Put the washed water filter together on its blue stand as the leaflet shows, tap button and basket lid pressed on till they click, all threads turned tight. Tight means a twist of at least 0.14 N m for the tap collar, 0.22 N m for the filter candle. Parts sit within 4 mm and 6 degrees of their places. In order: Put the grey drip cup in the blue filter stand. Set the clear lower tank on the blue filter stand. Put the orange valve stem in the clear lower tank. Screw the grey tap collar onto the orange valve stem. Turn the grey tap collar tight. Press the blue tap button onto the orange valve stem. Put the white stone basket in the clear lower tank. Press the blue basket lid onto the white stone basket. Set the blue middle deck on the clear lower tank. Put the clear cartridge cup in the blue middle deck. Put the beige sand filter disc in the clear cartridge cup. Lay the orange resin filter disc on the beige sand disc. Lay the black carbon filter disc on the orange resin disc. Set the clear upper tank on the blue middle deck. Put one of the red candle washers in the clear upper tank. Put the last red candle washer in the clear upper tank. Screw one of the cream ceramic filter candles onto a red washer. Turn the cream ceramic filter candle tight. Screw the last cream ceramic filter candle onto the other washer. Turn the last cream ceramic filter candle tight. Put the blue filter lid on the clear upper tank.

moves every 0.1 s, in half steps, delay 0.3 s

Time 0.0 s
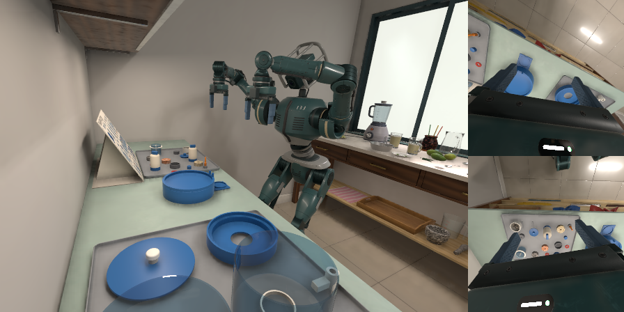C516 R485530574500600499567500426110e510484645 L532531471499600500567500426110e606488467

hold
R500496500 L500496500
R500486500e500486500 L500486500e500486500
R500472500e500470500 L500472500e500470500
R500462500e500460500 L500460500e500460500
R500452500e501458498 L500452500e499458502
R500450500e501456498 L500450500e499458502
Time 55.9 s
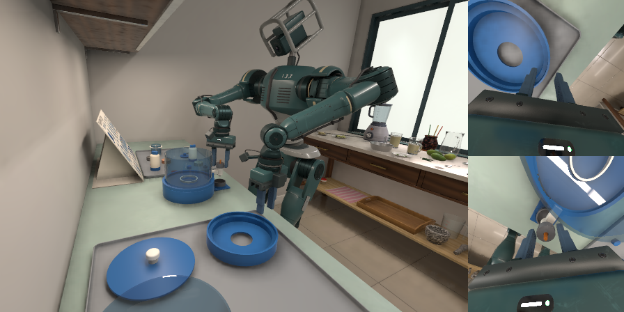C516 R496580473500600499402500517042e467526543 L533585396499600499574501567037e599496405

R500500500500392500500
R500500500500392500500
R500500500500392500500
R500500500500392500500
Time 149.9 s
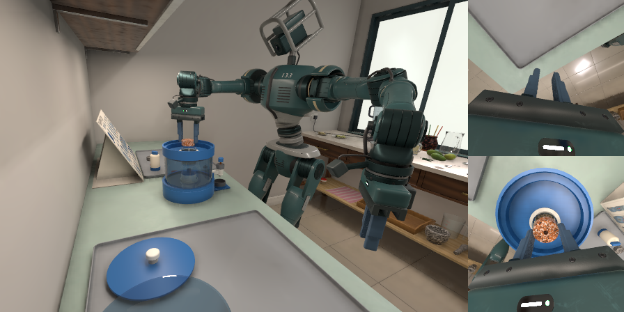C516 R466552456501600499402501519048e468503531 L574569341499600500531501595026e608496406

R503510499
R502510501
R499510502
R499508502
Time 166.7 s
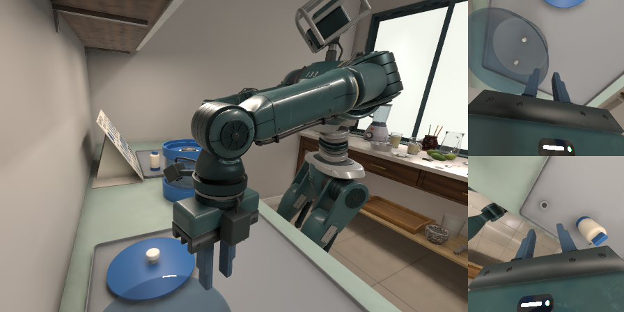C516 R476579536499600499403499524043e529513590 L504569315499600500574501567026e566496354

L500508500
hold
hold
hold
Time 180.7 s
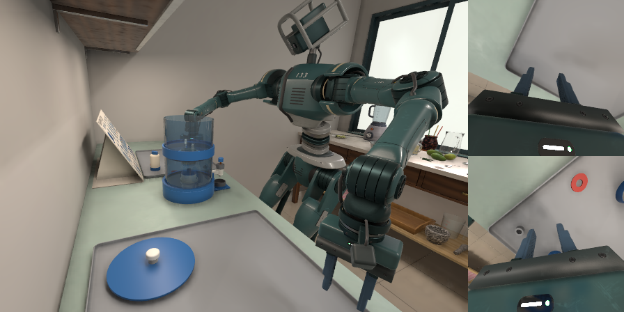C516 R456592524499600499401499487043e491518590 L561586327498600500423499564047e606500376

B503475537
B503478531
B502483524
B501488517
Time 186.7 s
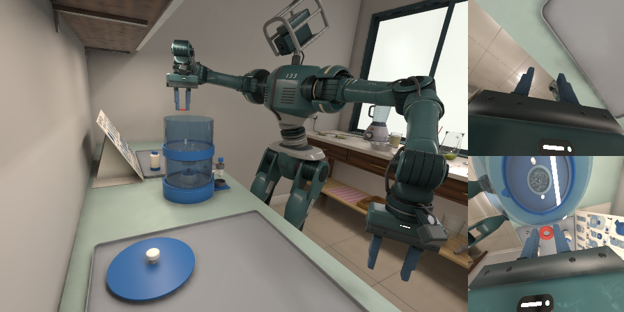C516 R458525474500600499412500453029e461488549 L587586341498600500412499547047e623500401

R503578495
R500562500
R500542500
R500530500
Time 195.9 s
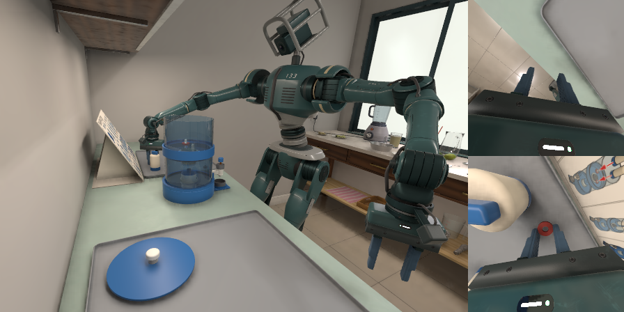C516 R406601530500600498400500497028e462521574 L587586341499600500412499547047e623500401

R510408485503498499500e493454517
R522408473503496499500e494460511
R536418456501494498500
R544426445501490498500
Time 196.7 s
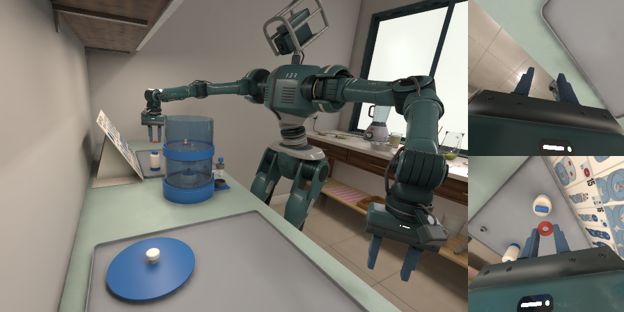C516 R416566517499600499401499489028e459505579 L587586341499600500412499547047e623500401

R551434437500488500500
R552434435498490499500
R551434437498490499500
R549434436500490500500
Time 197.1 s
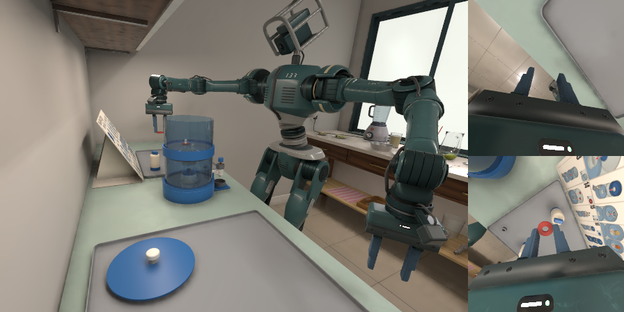C516 R426553505500600500402500482028e458501573 L587586341499600500412499547047e623500401

R549434436500490500500
R550436434500490500500
R553442433500488500500
R556452428500486500500
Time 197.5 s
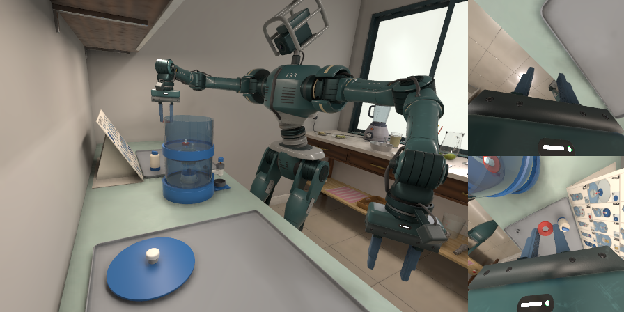C516 R438536489500600499404499473028e459494560 L587586341499600500412499547047e623500401

R560472424500486500500
R562496420500488500500
R559522423498488499500
R554548431498488499500
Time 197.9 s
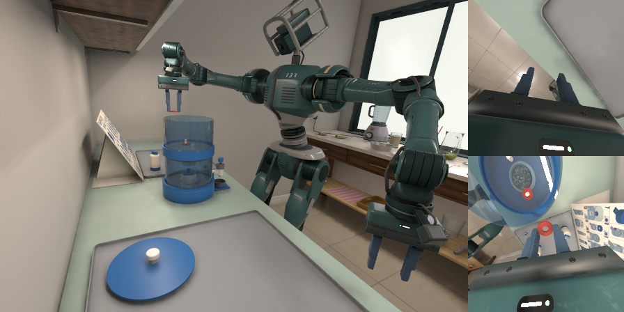C516 R451526473500600500407500464028e462489545 L587586341499600500412499547047e623500401

R550562439500490500500
R545566443498490499500
R539558451498492499500
R529546464498494499500
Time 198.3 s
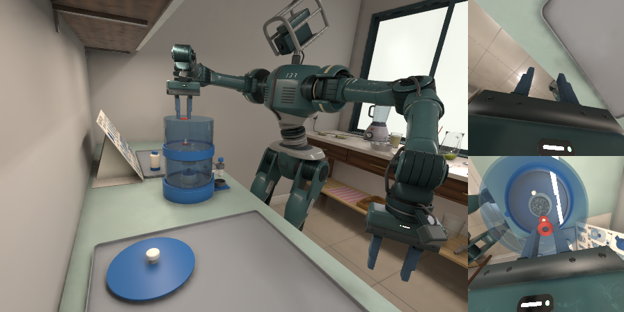C516 R462533459500600500410500457028e466490534 L587586341499600500412499547047e623500401

R517534477
R509526489500498500500
R505518496
R501510498
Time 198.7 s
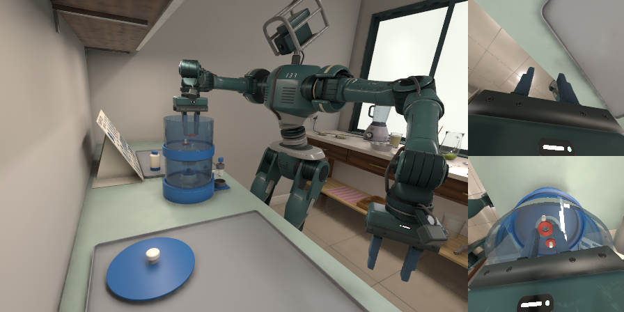C516 R470545448501600499412500452028e472497524 L587586341498600500412499547047e623500401

R500504500
hold
hold
hold
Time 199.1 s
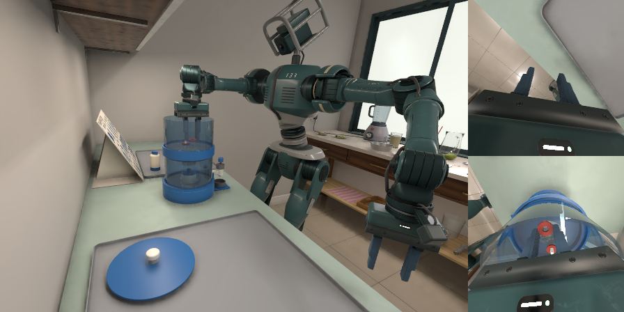C516 R471548448501600499413501451028e472498523 L587586341498600500412499547047e623500401

hold
R500502500
R499506502499500502500
R501510503
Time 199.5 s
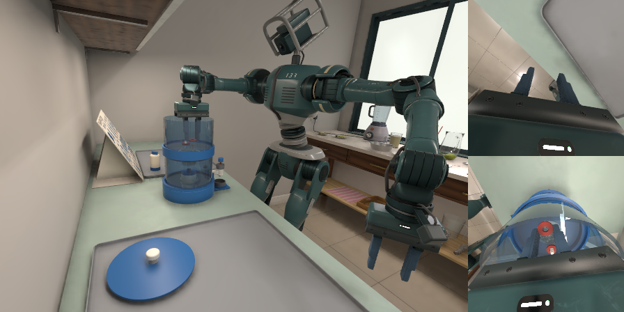C516 R471548448501600499413501451028e472498523 L587586341498600500412499547047e623500401

R501510503
R499510502498500499500
R500510500
R500510500
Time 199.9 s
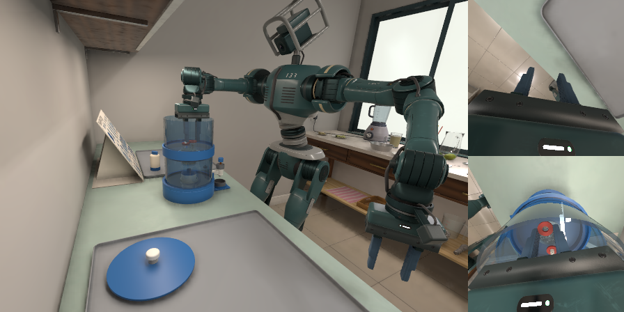C516 R471550448500600499413500451028e472499524 L587586341498600500412499547047e623500401

R500510500
R500508500
R500508500
R500510500
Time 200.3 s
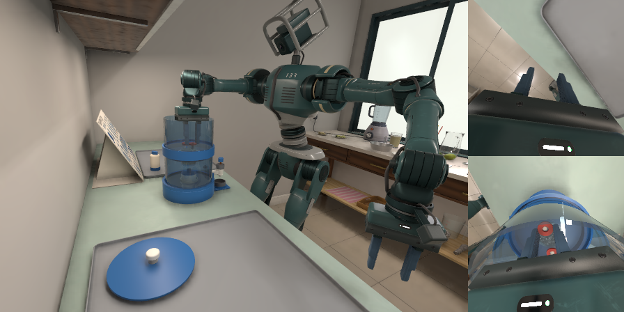C516 R471552448501600498413500451028e471500524 L587586341498600500412499547047e623500401

R500510500
R500510500
R500510500
R500508500
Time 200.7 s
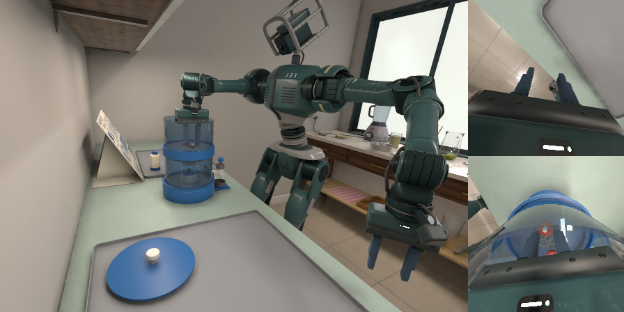C516 R471554448501600498413500451028e471501524 L587586341498600500412499547047e623500401

hold
hold
hold
R500500500500500500511
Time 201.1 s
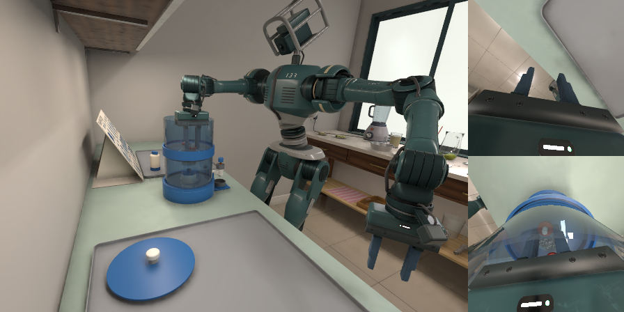C516 R471556448501600498413500451028e472502524 L587586341498600500412499547047e623500401

hold
hold
hold
R500488500
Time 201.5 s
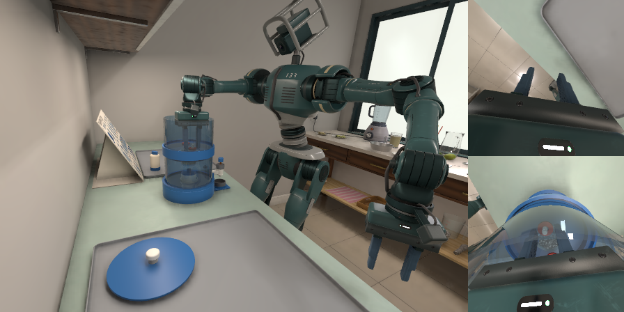C516 R471556448501600498413500451038e472502524 L587586341498600500412499547047e623500401

R499468502
R491448513500496500500
R474434531502490501500
R462424543502484501521
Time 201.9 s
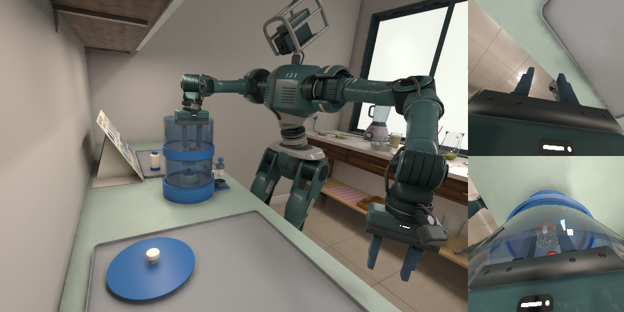C516 R471554448501600498413500451039e471502524 L587586341499600500412499547047e623500401

R457420549502482501500
R454422554502482501500
R450428557500482500500
R444448565500478500500
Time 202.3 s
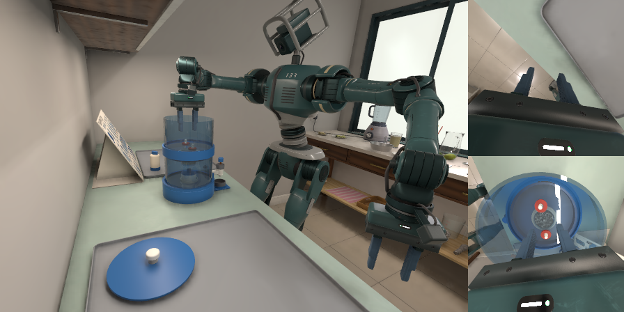C516 R463536457500600499418499442051e467493532 L587586341498600500412499547047e623500401

R436480574502476501500
R434516573503476499500
R440548567501478498500
R447566560500480500500
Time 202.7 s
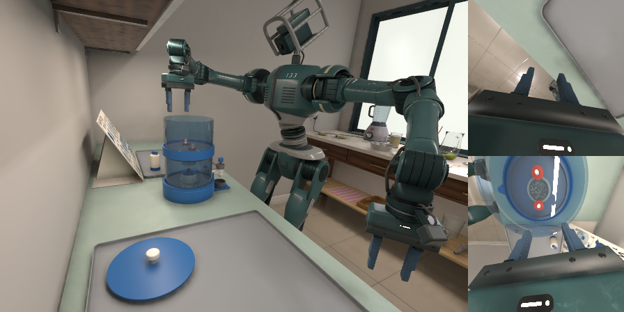C516 R453525470499600499428498431060e464488541 L587586341498600500412499547047e623500401

R449572559502480501500
R449574559500482500500
R447574558500482500500
R447574558500480500500
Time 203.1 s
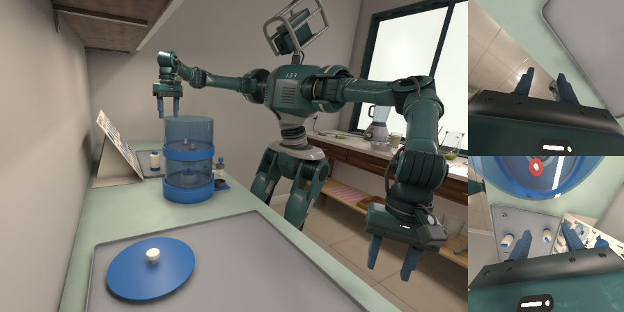C516 R439536484499600499440499420060e459493555 L587586341498600500412499547047e623500401

R449572559500480500500
R449572559500482500500
R448570556500482500500
R453564552500482500500
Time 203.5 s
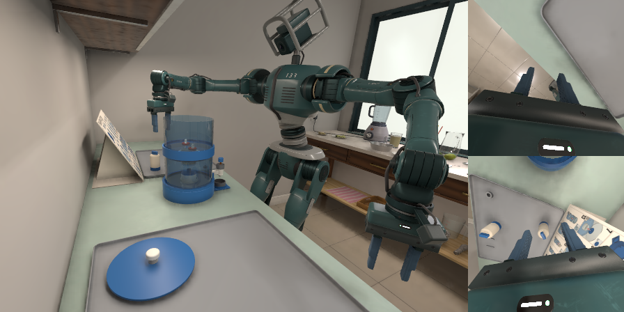C516 R428553497500600499453499412060e458500565 L587586341498600500412499547047e623500401

R462554543501484503500
R475542529501490503500
R487530516500496500500
R493522508
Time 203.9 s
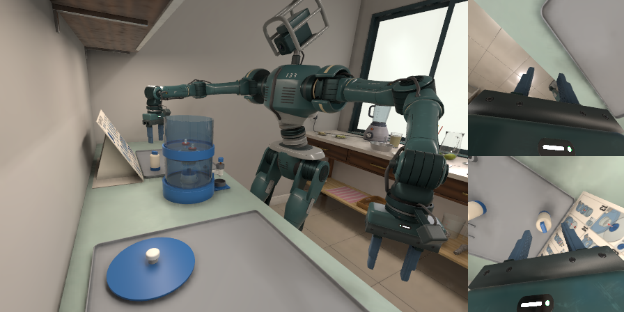C516 R417568509500600499466499406060e459506572 L587586341498600500412499547047e623500401

R496514503
R500508500
hold
hold
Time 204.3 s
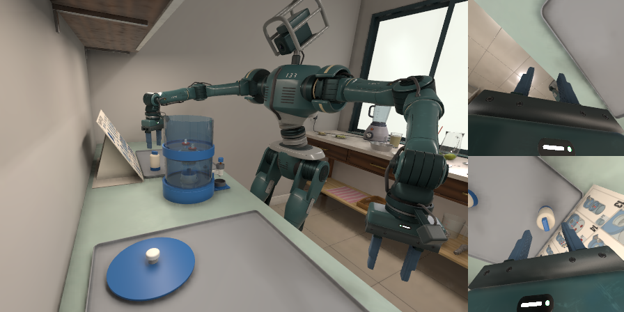C516 R414574513499600499469499405060e459510573 L587586341498600500412499547047e623500401

hold
hold
hold
R500522500
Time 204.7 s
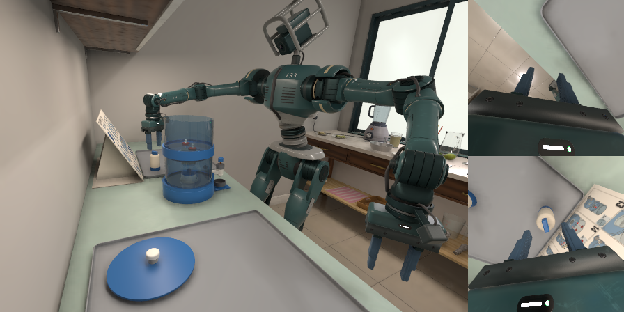C516 R414575513499600499469499405060e459510573 L587586341498600500412499547047e623500401

R499546502
R499568502
R498578499
R500572500
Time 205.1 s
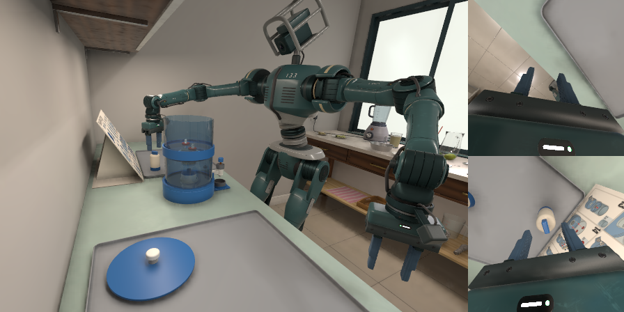C516 R414578513499600500469499405060e459511572 L587586341498600500412499547047e623500401

R500556500
R500538500
R501524498
R500512500
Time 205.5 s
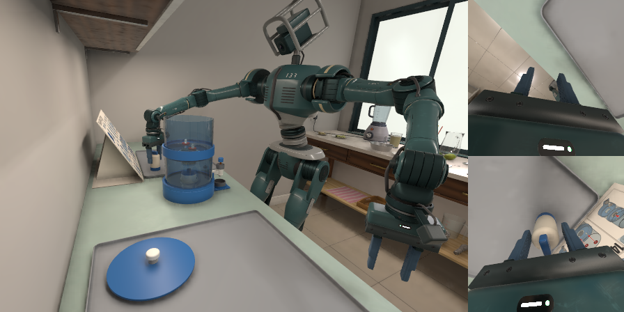C516 R414595513500600500469499405060e461519568 L587586341499600500412499547047e623500401

hold
hold
R500498500500500500460
R500500500500500500460
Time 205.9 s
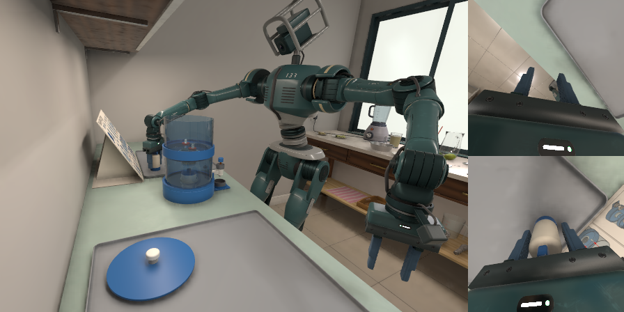C516 R414598513499600500469499405060e462520567 L587586341498600500412499547047e623500401

R500500500500500500460
R500500500500500500460
R500500500500500500490
R500500500500500500490
